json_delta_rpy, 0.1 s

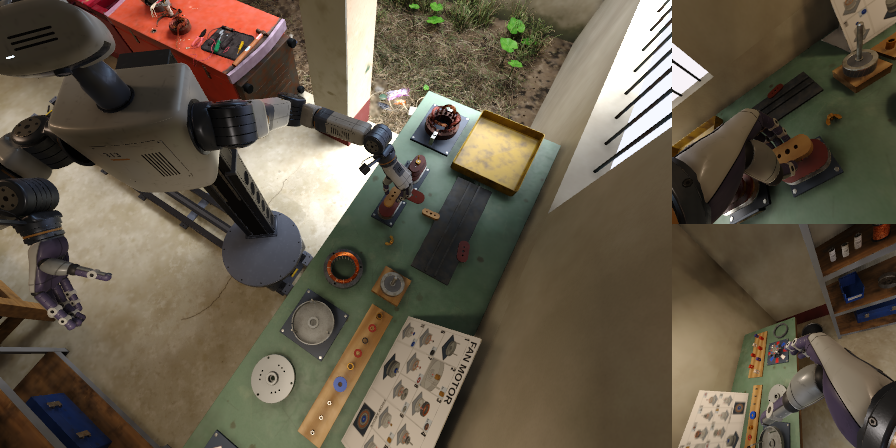R 454 -53 496, 53 73 -43, 66 -67 -33, 96, tips 15 -12 123, 21 106 124, 4 106 125, -13 107 122, -28 104 102. L 99 647 122, 10 -8 -99, -64 -77 0, 29, tips 15 -24 124, 21 -68 126, 4 -69 125, -12 -68 122, -28 -65 109. Base. Camera 590 453 1082, -39 -1 -92, 8 100 -5

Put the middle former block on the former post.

{"left": {"position": {"x": 0.1, "y": -0.1, "z": -4.9}, "grip": 0.15, "thumb": {"thumb_x": 0.0, "thumb_y": 2.1, "thumb_z": 0.1}, "index": {"index_x": 0.0, "index_y": -1.0, "index_z": 0.0}, "middle": {"middle_x": -0.1, "middle_y": -1.2, "middle_z": 0.3}, "ring": {"ring_x": 0.4, "ring_y": -1.1, "ring_z": -0.3}}}
